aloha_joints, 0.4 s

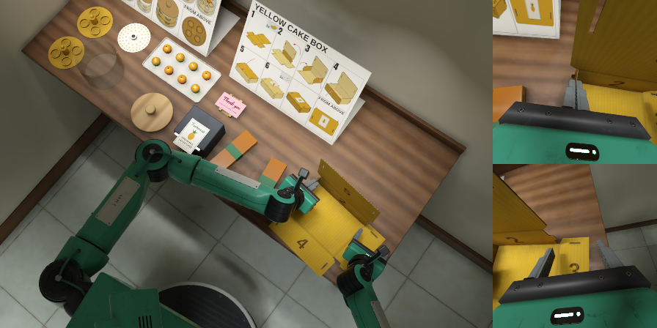R joints 82 77 -97 123 -143 54 75, 594 -392 49, 72 -3 -69, -13 -99 -8, 80. L joints 82 3 -91 87 -141 74 75, 665 -162 65, 68 -20 -71, -29 -96 -1, 1. Torso joints 566. Base. Camera 201 -279 1670, 25 19 -95, 49 -87 -5
[1.428, 0.045, -1.585, 1.519, -2.467, 1.283, 1.306, 0.01, 1.432, 1.343, -1.686, 2.148, -2.497, 0.940, 1.308, 0.73, 0.566, 0.000, 0.000, 0.000]

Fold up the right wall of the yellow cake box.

[1.428, 0.044, -1.585, 1.520, -2.467, 1.285, 1.307, 0.00, 1.410, 1.264, -1.671, 2.150, -2.537, 1.128, 1.475, 0.73, 0.566, 0.000, 0.000, 0.000]
